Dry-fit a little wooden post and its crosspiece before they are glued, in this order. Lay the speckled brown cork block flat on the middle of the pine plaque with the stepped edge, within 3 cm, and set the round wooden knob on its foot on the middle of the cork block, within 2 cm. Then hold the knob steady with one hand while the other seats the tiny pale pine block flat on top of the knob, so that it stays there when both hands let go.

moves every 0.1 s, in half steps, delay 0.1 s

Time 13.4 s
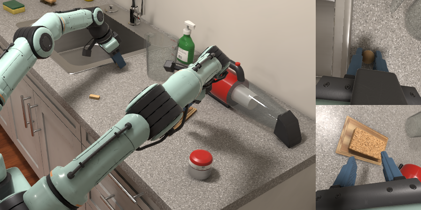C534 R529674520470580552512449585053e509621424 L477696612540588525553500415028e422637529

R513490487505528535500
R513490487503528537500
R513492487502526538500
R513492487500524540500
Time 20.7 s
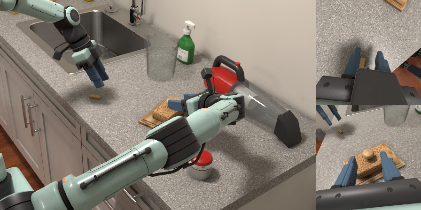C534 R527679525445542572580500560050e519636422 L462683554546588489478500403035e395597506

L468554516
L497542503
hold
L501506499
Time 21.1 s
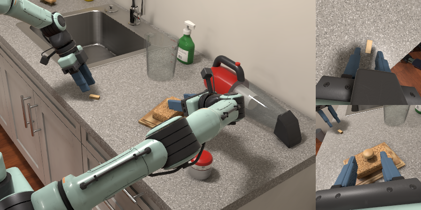C534 R527679525446542572580500560050e519636422 L455691557546588489476500403035e395600509

hold
hold
R489514517 L510514498
R478526531 L517526494
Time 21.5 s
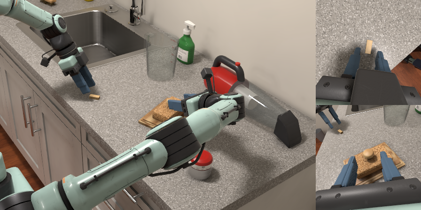C534 R527679525446542572580500560050e518636422 L455691556546588489476500403035e395600509

R469532540 L521534493
R475526534 L517528494
R483516520 L510518498
L504508499
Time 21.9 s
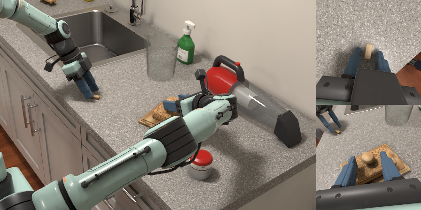C534 R522684531445542572580500560050e517640427 L458696555546588489476500403035e397602511

hold
hold
R500500500500500500475 L500500500500500500475
hold
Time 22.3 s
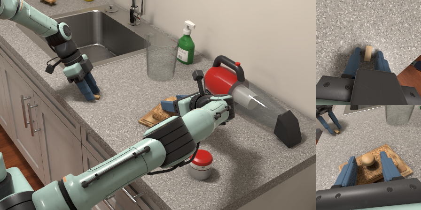C534 R522684532446542572580500560049e517640427 L459697555546588489476500403033e397602511

hold
R500500500500500500495
hold
L500500500500500500495
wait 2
L492468503
L489438503500502500500
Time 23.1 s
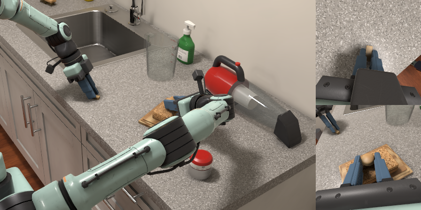C534 R522684532446542572580500560028e517640427 L459696555546588489476500403013e397602511

L518420493501512501500
L561428475500524500500
L600442461500532500500
R501500501 L618454456500536500500
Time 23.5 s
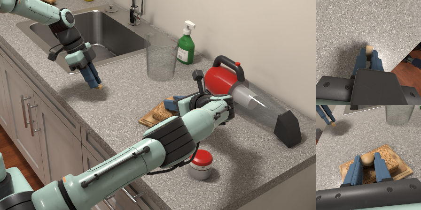C534 R522684532446542572580500560028e517640427 L466683552544588484466500406013e399599508

L624460454500536500500
L627462454500536500500
L627462454500536500500
L627462454500538500500
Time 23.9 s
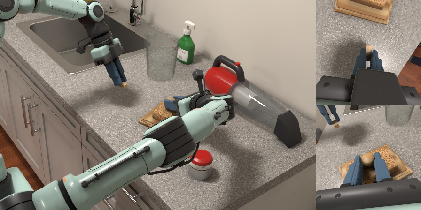C534 R522684532446543572580500560028e517640427 L488676545539588475446500416013e410604512

L625460452500538500500
L624462454500536500500
L618468456499536499500
L611476461499534499500
